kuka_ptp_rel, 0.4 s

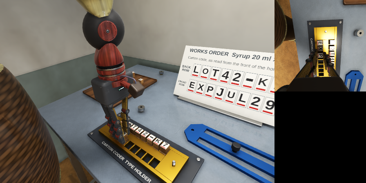R joints 51 12 56 105 0 7 -117, 257 -278 61, -1 1 -100, 92 -40 -1, 19. Torso joints 413. Base. Camera -24 -451 370, 81 33 -49, 32 -94 -9

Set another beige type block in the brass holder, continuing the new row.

PTP_REL {A1 0.02, A2 1.19, A3 0.52, A4 -0.95, A5 -0.19, A6 -0.77, A7 0.17}
GRIP(11.3)
